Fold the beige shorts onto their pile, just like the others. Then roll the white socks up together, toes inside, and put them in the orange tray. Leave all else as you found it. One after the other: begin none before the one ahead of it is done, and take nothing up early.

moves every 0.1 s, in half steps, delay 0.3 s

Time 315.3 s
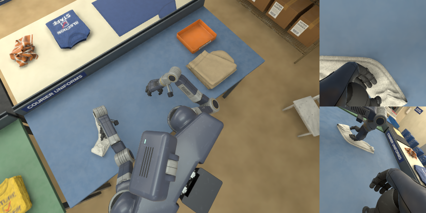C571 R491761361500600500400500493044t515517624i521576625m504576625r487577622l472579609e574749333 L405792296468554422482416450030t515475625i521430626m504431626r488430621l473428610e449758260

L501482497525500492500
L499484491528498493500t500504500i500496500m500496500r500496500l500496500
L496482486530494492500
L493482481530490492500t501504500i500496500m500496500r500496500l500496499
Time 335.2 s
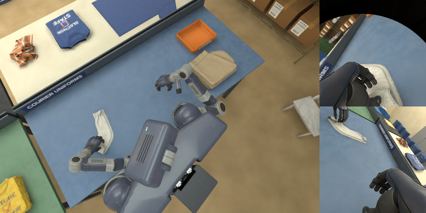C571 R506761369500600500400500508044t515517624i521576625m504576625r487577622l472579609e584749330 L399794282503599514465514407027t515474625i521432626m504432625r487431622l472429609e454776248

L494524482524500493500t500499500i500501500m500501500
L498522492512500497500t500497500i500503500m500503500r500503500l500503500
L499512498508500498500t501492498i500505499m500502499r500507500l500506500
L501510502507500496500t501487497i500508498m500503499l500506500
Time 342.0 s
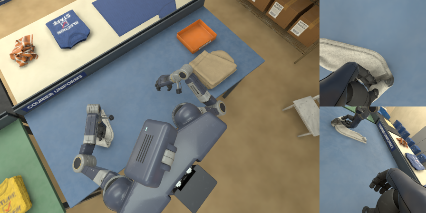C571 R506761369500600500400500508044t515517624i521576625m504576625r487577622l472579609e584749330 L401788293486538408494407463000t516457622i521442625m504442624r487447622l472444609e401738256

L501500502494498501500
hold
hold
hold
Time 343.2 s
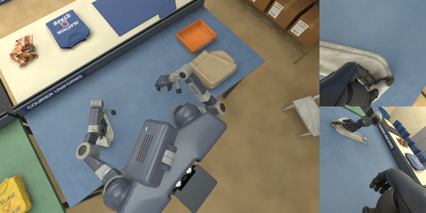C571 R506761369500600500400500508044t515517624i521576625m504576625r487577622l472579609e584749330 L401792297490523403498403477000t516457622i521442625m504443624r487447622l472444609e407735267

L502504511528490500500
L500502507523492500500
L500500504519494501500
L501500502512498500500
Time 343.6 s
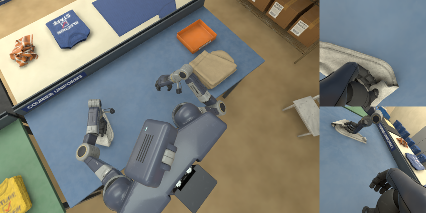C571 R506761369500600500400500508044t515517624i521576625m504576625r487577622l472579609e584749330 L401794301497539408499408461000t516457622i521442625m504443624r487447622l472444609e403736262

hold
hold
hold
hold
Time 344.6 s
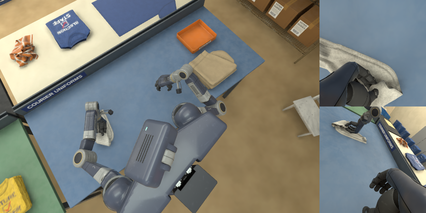C571 R506761369500600500400500508044t515517624i521576625m504576625r487577622l472579609e584749330 L401795302499549413501413451000t516457622i521442625m504442624r487447622l472444609e401737258

L500496479491498501500
L498498478
L497500476500500500500
L498500473504500500500e486502471
L499500475507500500500
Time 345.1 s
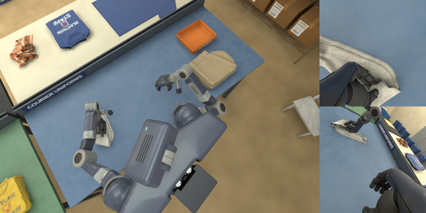C571 R506761369500600500400500508044t515517624i521576625m504576625r487577622l472579609e584749330 L401794300500545411501411455000t516457622i521442625m504442624r487447622l472444609e401737258

L499502482510500501500
L500502488507500500500
hold
hold
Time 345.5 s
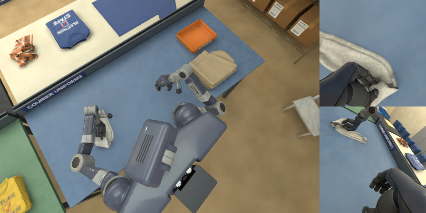C571 R506761369500600500400500508044t515517624i521576625m504576625r487577622l472579609e584749330 L401795294500548412501412452000t516457622i521442625m504442624r487447622l472444609e398739250

hold
L500498504516500500500t501487495i499511497m500504499r500499500
L500496507531500501500t500496498i500505498m500501500r500496500l500496500
L500496504535500500500t499507502i500499500m500497501r500492500l500493500
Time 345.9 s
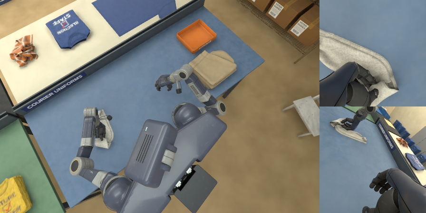C571 R506761369500600500400500508044t515517624i521576625m504576625r487577622l472579609e584749330 L401795294500550413501413450000t516457622i521442625m504442624r487447622l472444609e398739249

L500496500532500500500t499510502i500496500m500496501r500492500l500493500
L500496500531500501500t499512502i500494500m500494500r500493500l501493500
L500496500528500500500i500496500m500496500
L502496499526500501500t500506500i500496500m500496500r500496500l500496500
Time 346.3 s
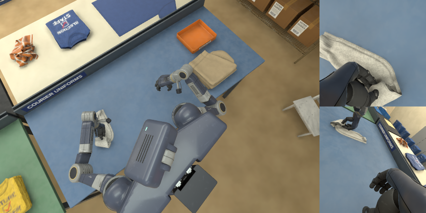C571 R506761369500600500400500508044t515517624i521576625m504576625r487577622l472579609e584749330 L400795296500567426501426433004t516461623i521441625m504441625r487441622l472439609e397741241

L502498499529500502500i500497500m500497500r500496500l500496500
L500500500531500501500t500503500i500497500m500497500
L500498500532500500500t500503500i500497500m500497500r500497500l500496500e515522447
L500498500531500501500
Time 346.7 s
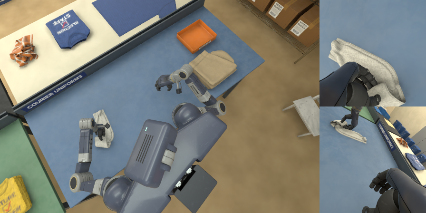C571 R506761369500600500400500508044t515517624i521576625m504576625r487577622l472579609e584749330 L401795297499583444502444417021t515472624i521435625m504435625r487435622l472433609e398747227

L502500499529500502500t500503500i500497500m500498500r500498500
L501502497529500502500i500498500l500499500
L500502496531500501500t500501500
L501502495531500501500
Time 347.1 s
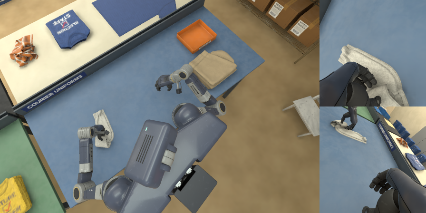C571 R506761369500600500400500508044t515517624i521576625m504576625r487577622l472579609e584749330 L400796298499594465502465406027t515474624i521432625m504432625r487432622l472429609e402752216

L501502495531500501500
L501502495531500501500
L500502493531500501500t500499500r500502500l500502500
L499504491531500501500i500501500r500500499l500500501
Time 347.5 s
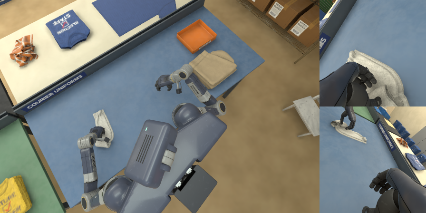C571 R506761369500600500400500508044t515517624i521576625m504576625r487577622l472579609e584749330 L400796298498599487502487401029t515476624i521431625m504431625r487431622l472429609e412760205

L501504490529500502500l500499500
L501500495519500501500r500499500l500499500
hold
Lt500501500
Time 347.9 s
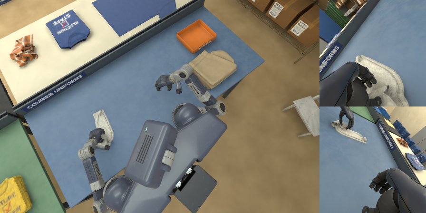C571 R506761369500600500400500508044t515517624i521576625m504576625r487577622l472579609e584749330 L400797298498599510502510401028t515475624i521431625m504431625r487431621l472429610e427767197

hold
Li500499500
L501488497498500501500e487492498
L501476497t501501500r500499500e478488499
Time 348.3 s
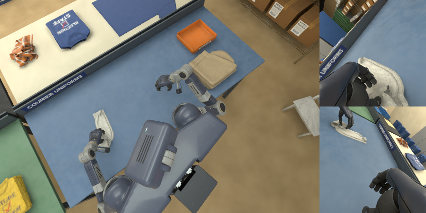C571 R505761369500600500400500508044t515517624i521576625m504576625r487577622l472579609e584749330 L400797298498599513502513401029t515475624i521432625m504431625r487431622l472428609e429767196

L501470497e481490499
L501470495e492494498
L503472489504500500500e502496492
L502476483507500500500t500499500
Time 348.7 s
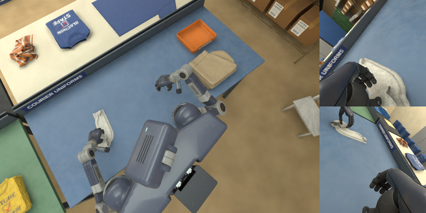C571 R506761369500600500400500508044t515517624i521576625m504576625r487577622l472579609e584749330 L400794298498599512502512401030t515476624i521431625m504431625r487430622l472428609e426766196

L501484478507500500500
L502494476509500499500
L503500473509500499500
L501500469512500500500r500501500
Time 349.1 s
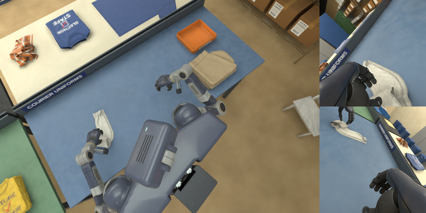C571 R506761369500600500400500508044t515517624i521576625m504576625r487577622l472579609e584749330 L400788295497599515502515401030t516476624i521431625m504431625r487430622l472428609e426765194

L500502465516500500500i500501500
L502502464516500500500
L502500476512500500500
hold
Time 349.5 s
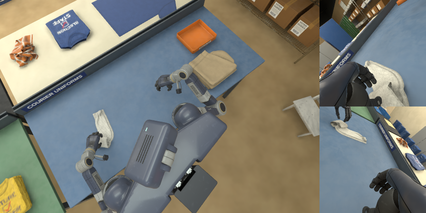C571 R505761369500600500400500508044t515517624i521576625m504576625r487577622l472579609e584749330 L401788289497597525502525403029t516475624i521431625m504431625r487430622l472428609e438767188

hold
hold
L503502494496506500500t499505500i500495500m500495500r500495500l500495500
L504504486494514501500
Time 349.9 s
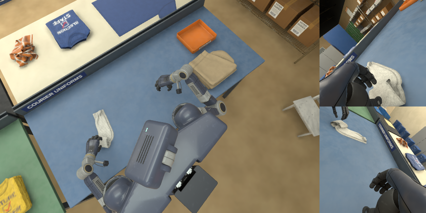C571 R506761369500600500400500508044t515517624i521576625m504576625r487577622l472579609e583749330 L401788286497595530502530405029t516475624i521432625m504431625r487431622l472428609e443767186

L504506484493518500500
L503508485493518500500i500498500
L503512489493514500500
L503514494494508501500
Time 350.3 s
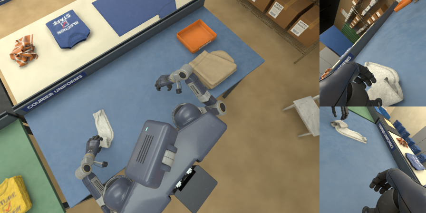C571 R506761369500600500400500508044t515517624i521576625m504576625r487577622l472579609e583749330 L401789284500596527494527404038t515480624i521427625m504427625r487426622l472424609e439765185

L502518496496504500500
L501520497496502500500
L502520499496500500500
L502520499
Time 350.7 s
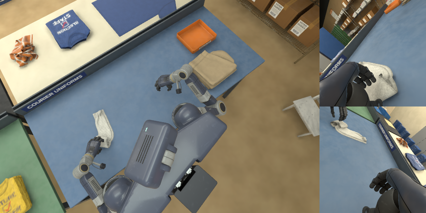C571 R505761369500600500400500508044t515517624i521576625m504576625r487577622l472579609e583749330 L402792282501597522487522403039t515480624i521426625m504426625r487426622l472424609e437764184

L502520499498500501500
L502518499498500501500
L500514500
L500512500498500501500
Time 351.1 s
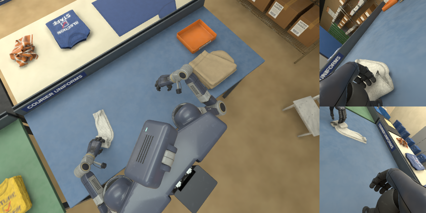C571 R505761369500600500400500508044t515517624i521576625m504576625r487577622l472579609e584749330 L402797282501598520486520403039t515480624i521426625m504426625r487426622l472424609e437765185

hold
hold
hold
L500502500502498499500t500497500i500501500r500505500l500506500
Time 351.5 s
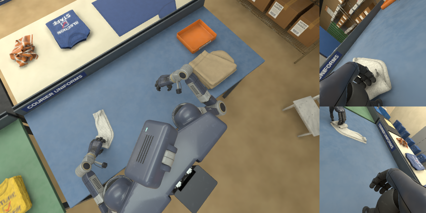C571 R506761369500600500400500508044t515517624i521576625m504576625r487577622l472579609e583749330 L402800283501598519486518403039t515480624i521426625m504427625r487426622l472424609e437765185

L501502502504498500500t501492499i500503500m500502500
L501502502504500500500t501486497i500507499m500503499
L501502502504500500500t501486497i500507499m500504499r500503500
L501502502504500500500t501486496i500509498m500505499r500503500l500502500
L501502502506500499500t501488497i500508498m500505499r500503500l500503500
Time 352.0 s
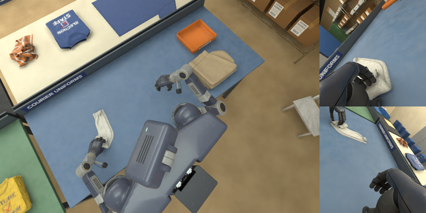C571 R506761369500600500400500508044t515517624i521576625m504576625r487577622l472579609e583749330 L402800283501598521487521403029t515473623i521429625m504429625r487430622l472429609e438766186

L501500502506500499500i500507499m500505500r500503500l500503500
L501500502506500499500t500494499i500505499r500503500l500503500
L501502502507500500500t500495499i499506499m500504500r500504500l500503500
L501502502509500499500t500495499m500504500r500504500l500504500
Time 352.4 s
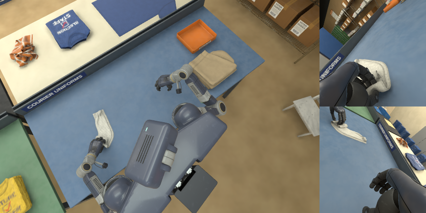C571 R506761369500600500400500508044t515517624i521576625m504576625r487577622l472579609e583749330 L402800284501597525487525404009t516460620i521437624m504434624r487433622l472432609e440767186

L501500502511500498500t501494498i500506499m500504499r500504500
L501500502511500498500t501493498i500506499m500504499l501503500
L503502501511500498500i500506499r500503500e510500497
L503502501512500497500m500503500l500502500
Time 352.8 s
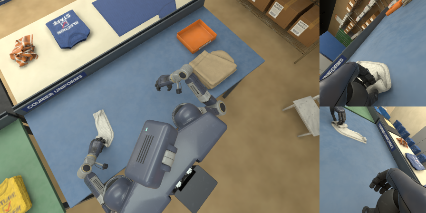C571 R506761369500600500400500508044t515517624i521576625m504576625r487577622l472579609e583749330 L402800285502595530487530406006t516459620i520439624m504437624r487437622l472436609e442767186

L500500500513500499500t501492498i500507498m500504500r500503500l500502500e506496494
L501500502515500498500i500508498l500502500e504496491
L500500500517500497500m500504499r500503499e506496490
L502498499520500498500t500491496i499509497m500505498r500503499l500502500e505494488
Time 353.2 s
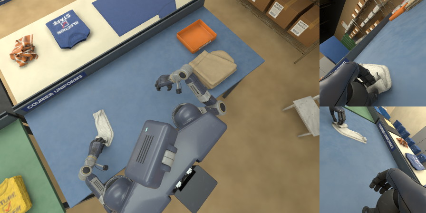C571 R505761369500600500400500508044t515517624i521576625m504576625r487577622l472579609e583749330 L402800286503592539488539409004t516458621i521439624m504438624r487439622l472438609e445768186

L501498497513500499500t500490496l500502500
hold
hold
Li500509497
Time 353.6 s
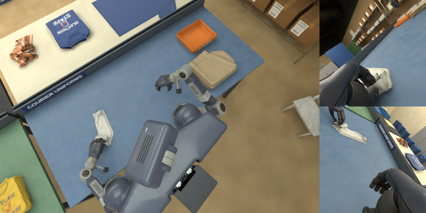C571 R505761369500600500400500508044t515517624i521576625m504576625r487577622l472579609e583749330 L402799286505586550488551415003t516458621i521439625m504439625r487442622l472441609e446767183

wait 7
L503500501
hold
hold
hold
L498498489500502500500e494492490
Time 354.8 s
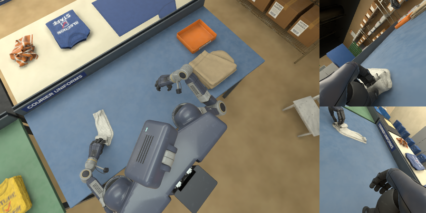C571 R505761369500600500400500508044t515517624i521576625m504576625r487577622l472579609e583749330 L402799287505586551488551415003t516458621i521439625m504439625r487442622l472442609e446767184

L500496479e489484481
L497496472498504501500e489478474
L498494469497504499500e487476473
L499492466496504500500e486474471
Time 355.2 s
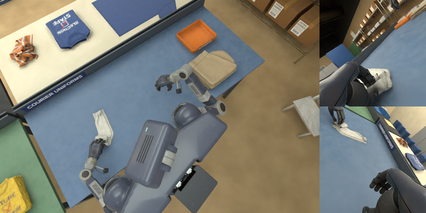C571 R505761369500600500400500508044t515517624i521576625m504576625r487577622l472579609e583749330 L402799285505586550488551415003t516458621i521439625m504439625r487442622l472442609e445765181

L499492463494506501500e485470470
L498492462492506502500e478462467
L498490464489506502500e472454463
L499490466488506503500e465448465
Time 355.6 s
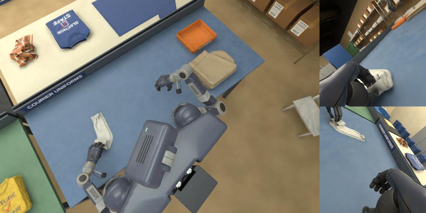C571 R505761369500600500400500508044t515517624i521576625m504576625r487577622l472579609e583749330 L402798278506588548485548414003t516458621i521439625m504440625r487443622l472442609e443761177

L500492468488506503500e467446468
L501492474488504503500e475456477
L500492479489502502500e485470486
L500496488494502501500
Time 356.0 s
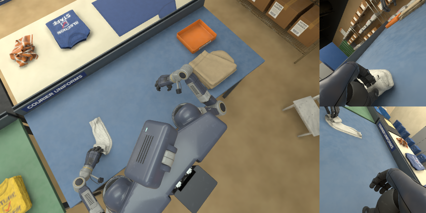C571 R505761369500600500400500508044t515517624i521576625m504576625r487577622l472579609e583749330 L401796270507592539479539410003t516458621i521439625m504440624r487443621l472442609e435748168

Lr500501500
Li500509497
L501498497
hold
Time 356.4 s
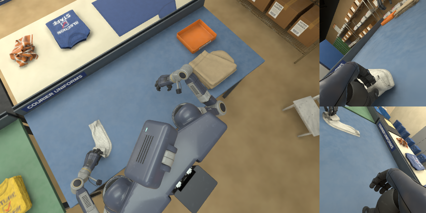C571 R505761369500600500400500508044t515517624i521576625m504576625r487577622l472579609e583749330 L401795267506594534478534409003t516458621i521440625m504440624r487443621l472442609e433744166

L503496501494500501500
L504492502486498504500
L503488505482498506500
L504486507482498506500
L503488505480496505500
L503488505478494506500
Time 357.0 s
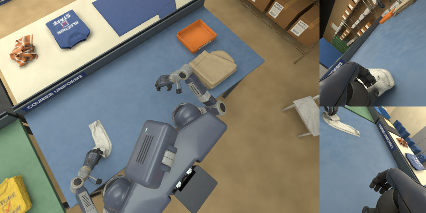C571 R505761369500600500400500508044t515517624i521576625m504576625r487577622l472579609e583749330 L401794267505596527478528406003t517458621i521440625m504440624r487443622l472442609e428740165

L504488507478496506500i499509497e444448512
L505488509477496504500
L504488511474494504500m500504499l500501500
L504488511473492505500
